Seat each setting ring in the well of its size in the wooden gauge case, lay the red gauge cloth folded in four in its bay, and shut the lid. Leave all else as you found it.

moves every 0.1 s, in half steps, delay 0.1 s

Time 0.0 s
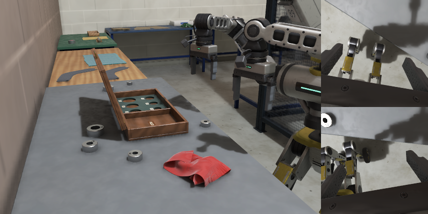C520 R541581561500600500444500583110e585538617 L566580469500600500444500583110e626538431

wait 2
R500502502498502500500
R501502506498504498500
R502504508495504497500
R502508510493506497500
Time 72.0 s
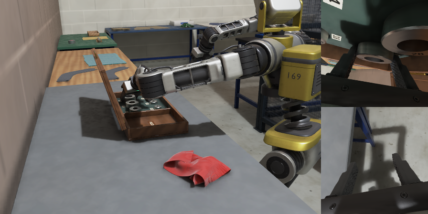C520 R543592649472584547586500552064e626536647 L460613593462567564414500448062e492568487

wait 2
L500498500
R506500489497492497476 L500500500500500500510
R513500468493480489500 L500500500500500500508
R523500448490466484500 L502484500
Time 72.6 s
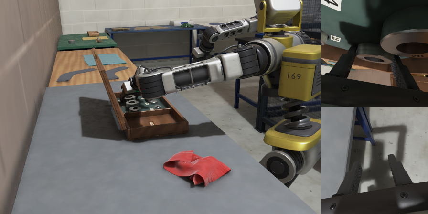C520 R544592647471585544583499556040e626536647 L460613593462567564414500449071e492568488

R532500433489456478500 L502462500
R538500424486450474500 L503442497498504500470
R540500420486448472500e506490499 L510434492494512501500
R540500421485448470500e500490498 L523446485486526501500
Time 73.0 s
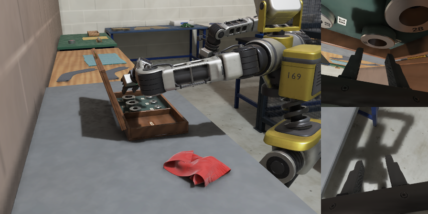C520 R551592632475593526559493581040e630535647 L460603593463568564413499451040e492565487

R540500421483448471500e493494497 L534470476478542503500
R542500421484448473500e489496496 L543490470474552504500
R542498423486448472500 L544494466474556504500
R536498433487456476500 L544494466474556502500
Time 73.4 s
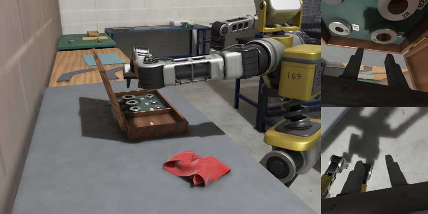C520 R560592614489599508521495598040e629533647 L468597587482577561402491482040e491559483

R528500451490468482500 L544494466474556502500
R516500472493480489500 L546494465476556503500
R506500489497492495500 L543492464480556502500
R502500498 L543492464484556500500
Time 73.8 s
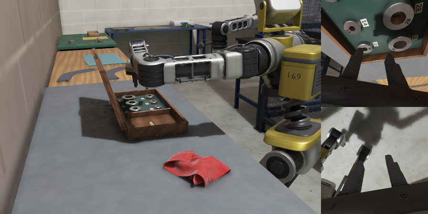C520 R565592605499600500498500600040e625533646 L478595579503587549404489526040e491556482

R500500500500500500500 L543492464487558497500
L543490464490558494500
L543490464494558493500
L543490464496558491500
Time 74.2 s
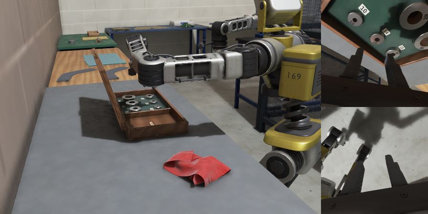C520 R565592604500600500498500600040e624533646 L487593571524591535424496565040e491556483

L543490464499558488500
L544490466503560485500
L543488464502560483500
L543488462502558483500e498502511
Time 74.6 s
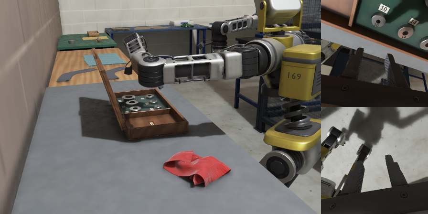C520 R565592604500600500498500600040e624534646 L497591563545587519461501592040e491556484

L543488462504558483500e498500511
L535488466504552483500e498498511
L525492476503538487500e498500511
L515494486501522494500e499502506
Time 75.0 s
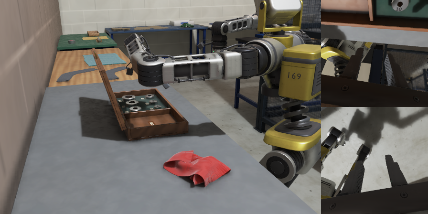C520 R565592604500600500498500600040e624533646 L505588555560580500500500600040e491557486

Le499504506
L502500498
L500502500500500500500
hold
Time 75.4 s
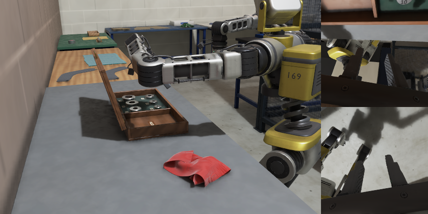C520 R565592604500600500498500600040e624533646 L507588553561579496507500600040e491557487

L498500500
B498500501
B492500504
B483500507
B474500511
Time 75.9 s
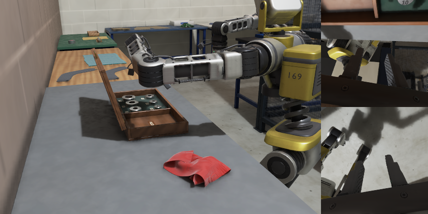C520 R565592604500600500498500600040e625533645 L507588552561579496507500600040e492557486

B466500515
B458499518
B451499520
B446499523
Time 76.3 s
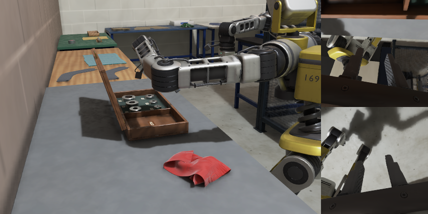C520 R573592591500600500493500600040e630533635 L517588538561579498502500600040e504557471

B441499525
B437498527
B434498528
R500500500 B433498529
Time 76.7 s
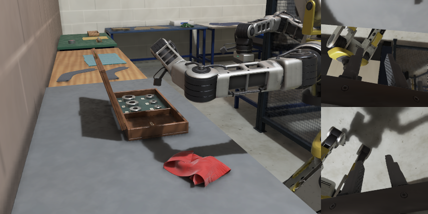C520 R587592571500600500486500599040e641533619 L536588513561579503495500600040e528557445

B432498529
B432498529
B434498528
B438498527
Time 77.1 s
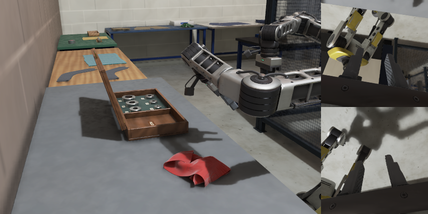C520 R606592548500600500477500597040e656534601 L560588486561579509486500599040e559557418

L500500500 B442499525
B447499523
B452499521
B459499518
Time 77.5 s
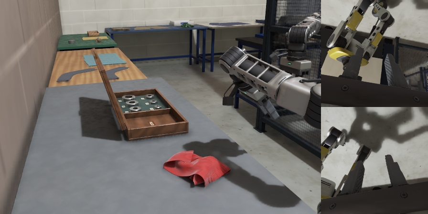C520 R624592530500600500469500595040e669534587 L584588464560579514478500598040e587557396

L498500502 B467500514
B475500510
B484500507
B492500504
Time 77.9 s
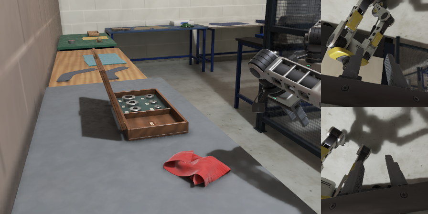C520 R636592520500600500465500594040e678533579 L598588453559579516473500596040e605557385

B501500504
L498502500 B511500509
B521500518
B530501528
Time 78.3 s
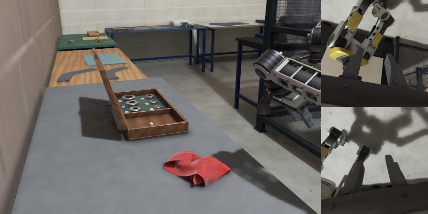C520 R635592519500600500463500593040e676533579 L598588451559579517472500596040e606557383

B538501536
L500500498 B546502543
B552502549
B558503554
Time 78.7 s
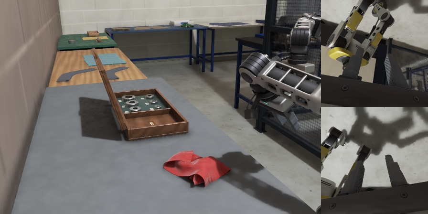C520 R614592517500600500454500589040e648533581 L585588445556579523462500592040e600557379

R500500498 B562504558
B565504561
L500502498 B566504563
B567504563
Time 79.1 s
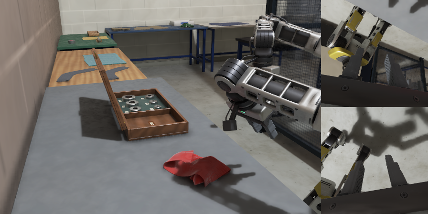C520 R580592508500600500439500579040e603533577 L564588433552579533446500584040e591557370

B566504561
B563503559
B559503555
B554503551
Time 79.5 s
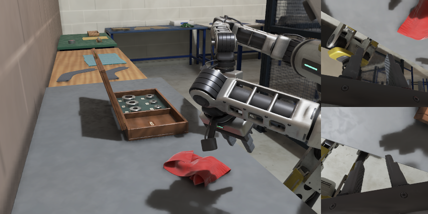C520 R546592493500600500425500566040e555533564 L544588415544579542431500572040e583557359

B547502545
B540501538
L500498502 B532501530
B524501522
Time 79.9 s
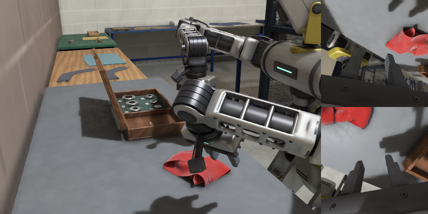C520 R523592477500600500416500555040e522533549 L533588400538579548421500562040e579557350

B514500513
R501498504
hold
R502500502
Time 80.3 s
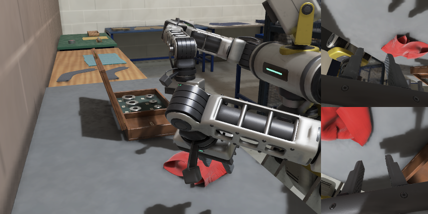C520 R516592471500600500414500551040e512534544 L529588395536579550419500558040e577557347

hold
hold
R500500500
hold
hold
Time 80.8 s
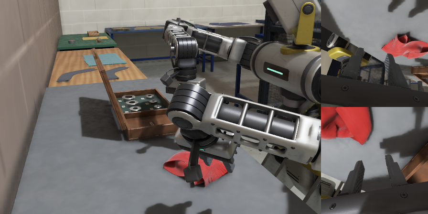C520 R516592472500600500414500551040e512534544 L529588395536579550419500558040e577557347

R504506481504494509492 L493516514507502494482
R507512459508488519500 L486534528514504489500
R509516441512482528500 L478550540519504485500
R511518430514478534500 L474558549525504482500
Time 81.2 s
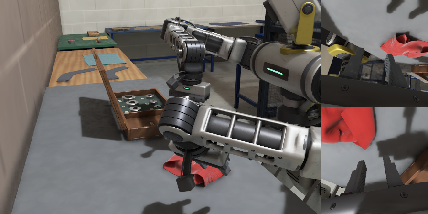C520 R517594466490599504411490545032e511532537 L527593399541573554420501560040e574560349

R514518425514478536500 L472562551526506480500
R515518427514478534500 L472558549524506480500
R509512441510482526500e522484405 L478546540519504485500
R507508459506488519500 L485532526512502491500
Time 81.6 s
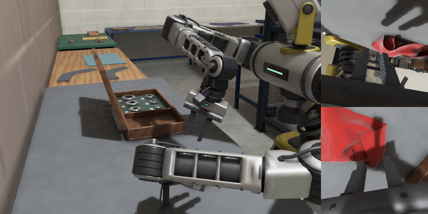C520 R520598450464593511411463527032e512528510 L521606410554555564423501563022e563570358

R504504481502494510500 L493516514505502497500
R501502496 L499504504502500500500
L500500500
hold
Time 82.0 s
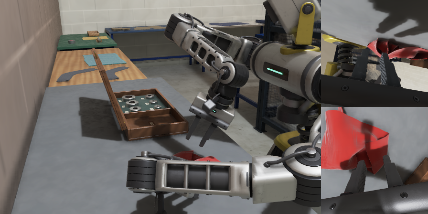C520 R521599446458590511413456523032e514527502 L520609413555550566423500564022e560574362

hold
hold
L506510507
R500502500 L514522515
R496518499 L519530522
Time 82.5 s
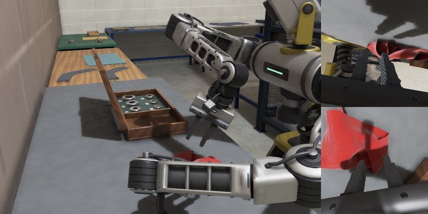C520 R521599446458590511413457523032e514527502 L521610414555550566423500564022e560574362

R489536498 L522532524
R487550497 L520524524
R485556497 L517510523
R484548500 L517502521
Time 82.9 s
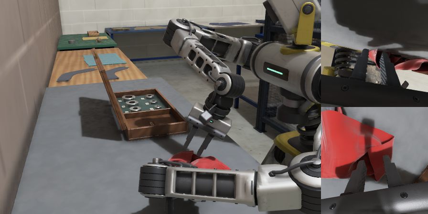C520 R518607446458590511413457523032e513531501 L525616419555550566423500564022e562577361

R486536503500500500492 L516502519
R493520504 L511500512
R497508503500500500492 L503500505500500500493
R498502502
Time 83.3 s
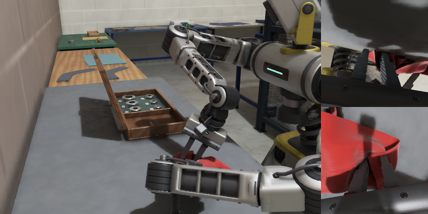C520 R516614446458590511413457523016e512536500 L528616422555550566423500564022e564578360

R498502502500500500492 L500500500500500500493
R498502502 L500498500
R498500502500500500495 L500498502500500500495
R499500504
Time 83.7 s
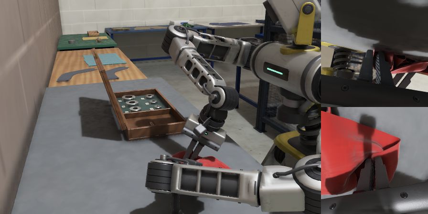C520 R516614447458590511413457523002e512536501 L528616423555550566423500564002e564578360

R497502505
hold
L502500500
hold
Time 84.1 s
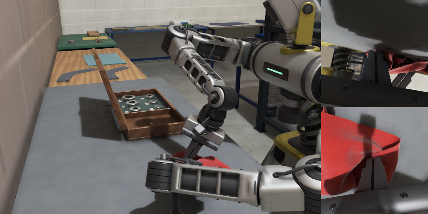C520 R515615447458590511413457523002e511536501 L528616423555550566423500564002e564578360

hold
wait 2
R489480505496504501500 L489478498488494501500
R476456511490512500500 L479456497476486503500e497458486
R465438518485518499500e498464556 L470438492465480508500e495440485
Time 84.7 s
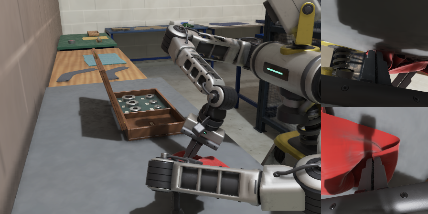C520 R514613448458590511413457525002e511535503 L527614423554553566422502562002e564577359

R458428522485520497500e500462564 L467428489457474508500e493432487
R456422522485522497500e503466567 L463422490455472510500
R454422524485522497500e506472562 L461422490457470510500
R454422524485522497500e507474560 L461420490459468511500
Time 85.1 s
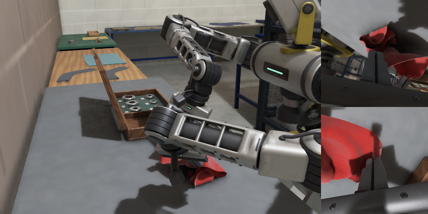C520 R506598452461592506418462542002e511528516 L520599421539575554411513545002e562563357

R456422522485522497500 L461420490462466513500
R458422522485522497500 L461422490465464516500
R458422524485524497500 L461422490465464518500
R458422524485524495500 L461420488467462520500
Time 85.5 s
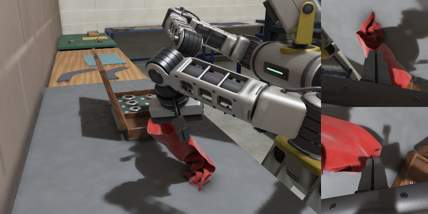C520 R496580457464593502425470559002e513523528 L511581418518591537402513516002e560547359

R458422524485522495500 L459420489470460521500
R458424524485522495500e516480525 L457420489470460523500
R458424524487522495500 L459420489473462524500
R458422524487524495500 L459420489475462528500e499434533
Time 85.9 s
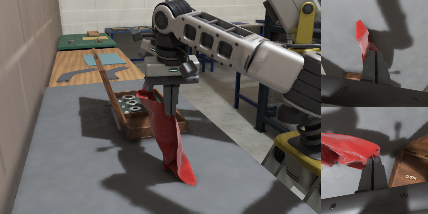C520 R487563463467594496436481575002e516519536 L502563416494599516401497485002e558533364

R462426523487522495500 L459424489477462528500
R471442519489518496500 L468438493483470524500
R478460513494512499500 L478458495489480517500
R489480505498506500500 L489480496493490508500
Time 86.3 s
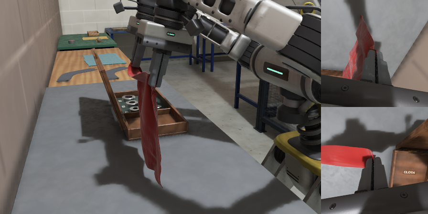C520 R479547468470595492448491585002e518516537 L494547414473596495411474462002e557521371

hold
hold
hold
R500500500
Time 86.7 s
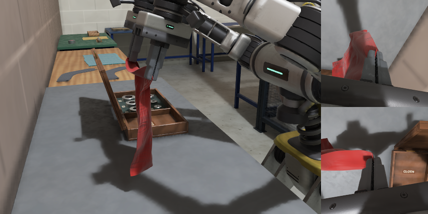C520 R477545469470595492451492587002e518515537 L492544414471595491414470459002e557519373

hold
hold
hold
hold
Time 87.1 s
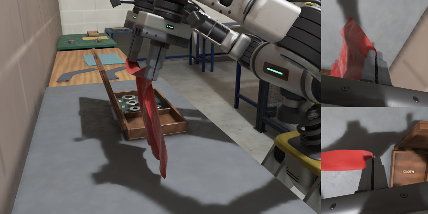C520 R477545469470595492451492587002e518515537 L492544414471595491414470459002e557519373

hold
hold
hold
hold
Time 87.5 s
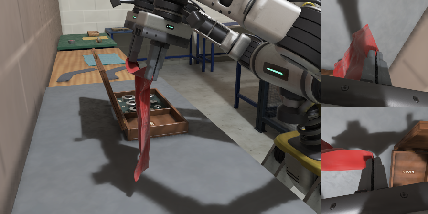C520 R477545469470595492451492587002e518515537 L492544414471595491414470459002e557519373

hold
hold
hold
hold
